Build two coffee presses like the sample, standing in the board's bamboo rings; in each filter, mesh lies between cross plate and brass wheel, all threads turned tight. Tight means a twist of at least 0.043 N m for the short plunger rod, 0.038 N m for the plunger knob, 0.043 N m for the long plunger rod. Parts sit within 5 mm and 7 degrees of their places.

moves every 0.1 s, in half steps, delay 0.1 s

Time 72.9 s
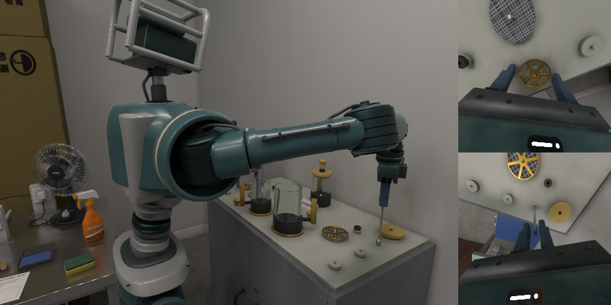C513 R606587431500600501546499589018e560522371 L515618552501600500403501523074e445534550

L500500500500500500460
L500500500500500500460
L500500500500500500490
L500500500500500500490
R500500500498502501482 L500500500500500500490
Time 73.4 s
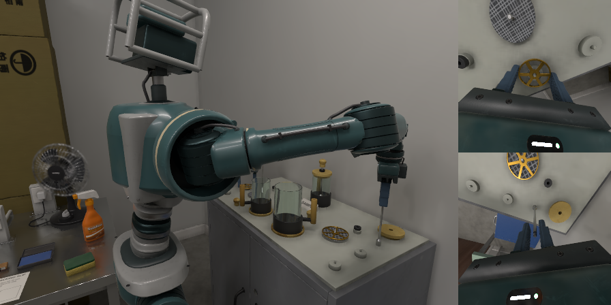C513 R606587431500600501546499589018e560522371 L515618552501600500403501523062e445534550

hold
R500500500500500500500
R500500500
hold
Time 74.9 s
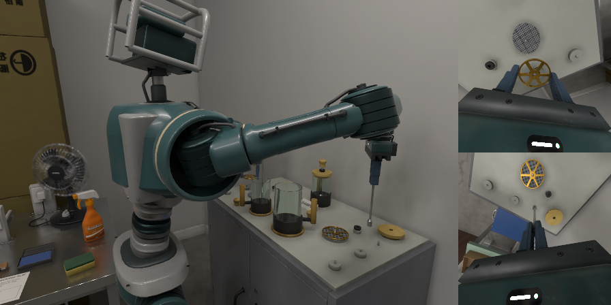C513 R597572436501600501516499599005e559514370 L519602541501600500403501523062e448527549

R443490530500414500500 L518520450
R440490532500414500500 L512538468
R450494526498418501500 L505548482
R464500519498426501500 L503546493
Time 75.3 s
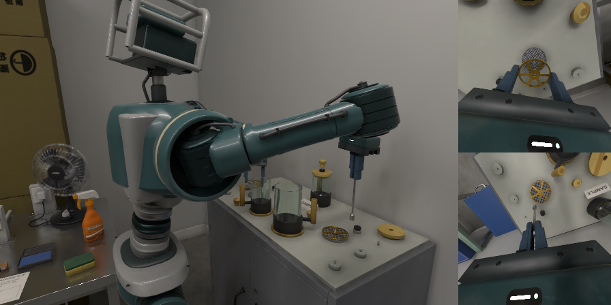C513 R585570442501600501454500589005e559514371 L522607531501600500403501523062e454529548

R471512514500452500500 L500528500
R473524513e501502504
R482536509501496502500e501506502 L500500500
R492540505
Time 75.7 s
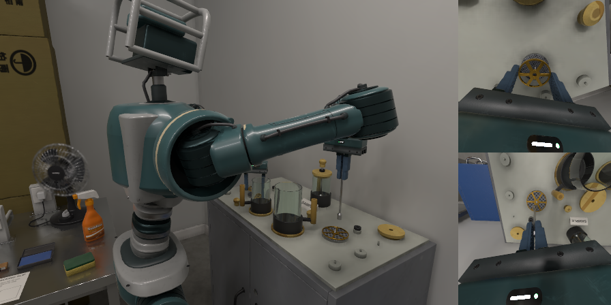C513 R579573445501600501430500572005e559515372 L522612531501600500403501523062e454531548

R498530501
R500510500
hold
hold
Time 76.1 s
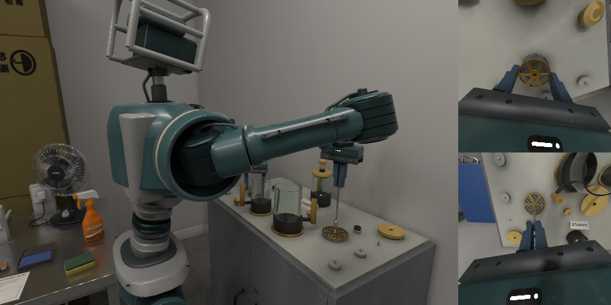C513 R578578445500600501430499571005e559517372 L523612531501600500403501523062e454531548

hold
R499508498 L499506498
R498514497 L497512499
L497514499
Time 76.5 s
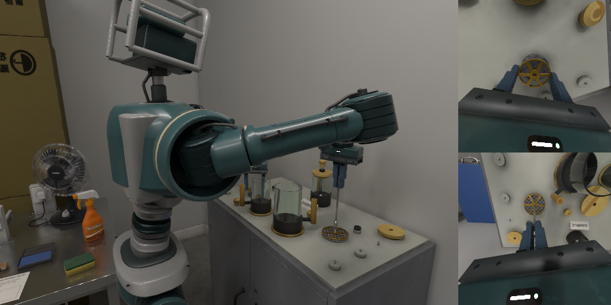C513 R578580445500600501430499571005e559518372 L522614530501600500403501523062e454531548

R500502500 L500510500
L500506500
hold
hold
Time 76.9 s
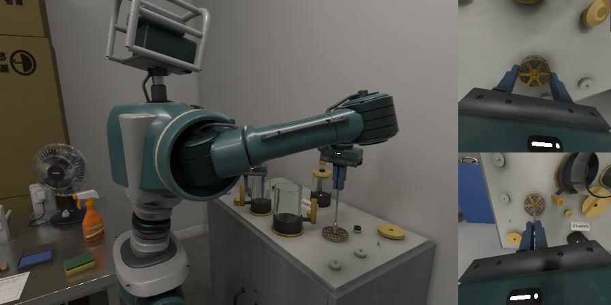C513 R578580445500600501430499571005e559518371 L522615530501600500403501523062e455532548

hold
R500506500 L500504500
R500512500 L500508500
L500510500
L500510500
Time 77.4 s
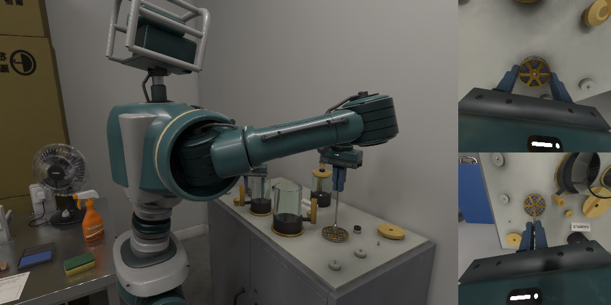C513 R578582445500600501430499571005e560518372 L522617531501600500403501523062e455533548

R500500500
L500502500500498500510
hold
L500502500500500500500
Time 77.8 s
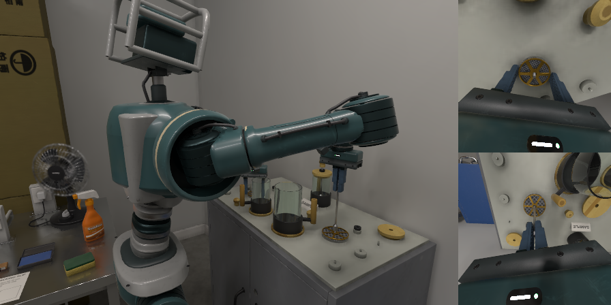C513 R578582445500600501430499571005e560518372 L522617531501600500402501522072e455533548

hold
hold
hold
R500502500 L500468500
R500506500 L501434502
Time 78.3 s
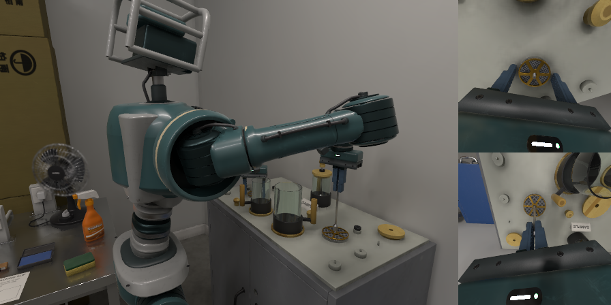C513 R578582445500600501430499571005e560519372 L522615531501600500403501522072e455532548

R500506500 L502408503
R500506500499508498500 L502398511
R500506500500546500500 L510396527500492500500e489454498
R502506499500588500500 L518406546500478500460
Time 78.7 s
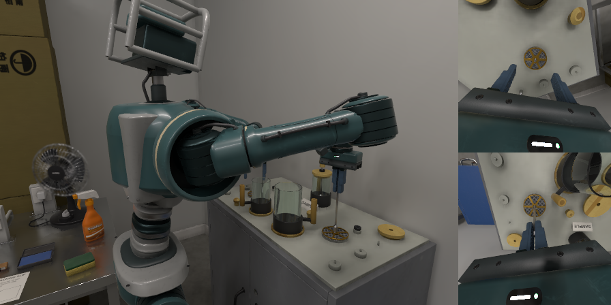C513 R578583445500600501440499580005e560519372 L523594533502600500402502520072e451523548

R500506500500608500500 L528420565498452501460
R500506500500612500500e498488504 L534438581499430503460
R500506500498612501500 L537450590501424502500
R500506500498612501500 L536460589502432499462
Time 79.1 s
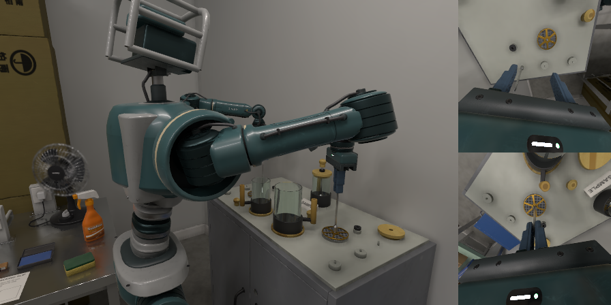C513 R578583445500600501517499599005e559516373 L530579550501600500403501475060e455519546

R499506498498614501500 L529474570502446499500
R500506500498614501500 L520492549500460500500
R500506500498614501500e495484503 L512516530500478500500
R500506500498612501500 L507532517
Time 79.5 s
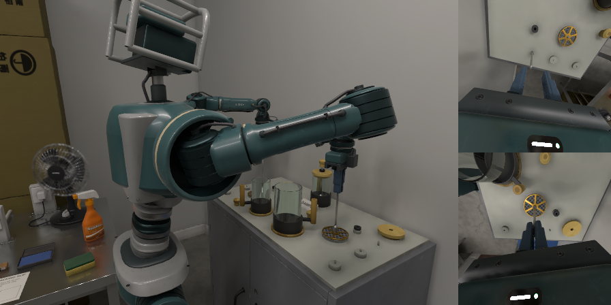C513 R578583445500600501584500554005e559514373 L534577561501600499415500447031e461520544

R500506500498612501500 L503524508
R500506500498612501500
R499506498498614501500e494482506
R500506500498614501500
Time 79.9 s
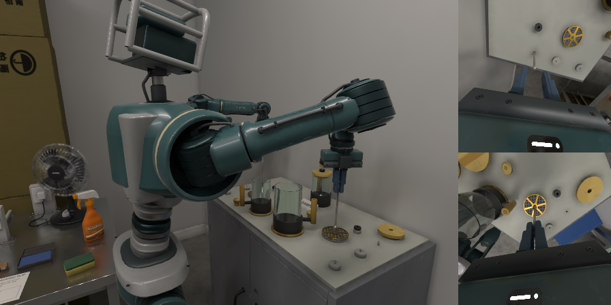C513 R578583445500600501597501474005e558511374 L534580562501600499415501447031e462521544

R500506500498612501500
R500506500499612503500 L501502502
R500506500501612502500
R498506501501614502500e493482507
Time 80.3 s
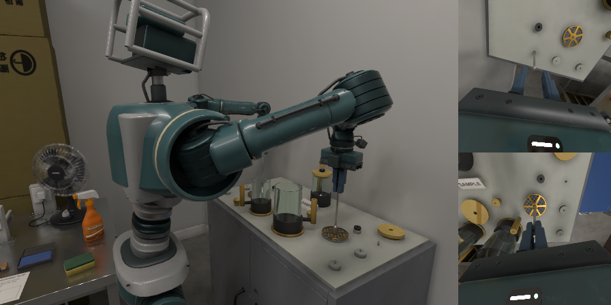C513 R578583445500600501546501411005e557508375 L534580562501600500415501447031e462521544

R498506501499614503500
R500506500499612503500e499498503
R500506500501612502500
R500506500501614502500e504508495 L502500499
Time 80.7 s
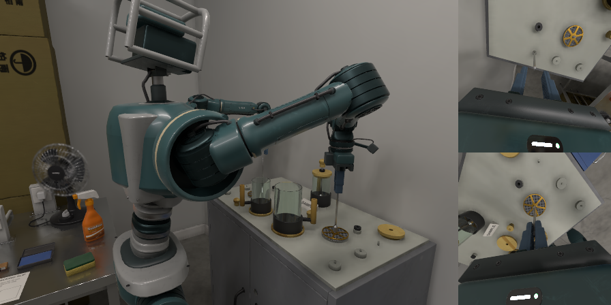C513 R578583445500600501465501406005e556505376 L535580562501600500415501447031e462521544

R500506500501612502500
R500506500501612502500
R500506500501612502500
R500506500501606502500
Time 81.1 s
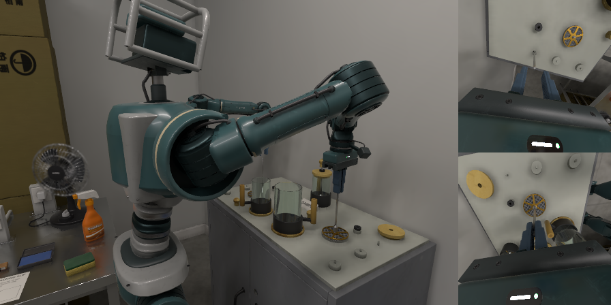C513 R578583445500600501408501462005e555504377 L535580562501600500415501447031e462521544

R500506500500566500500
R500506500500526500500
hold
hold
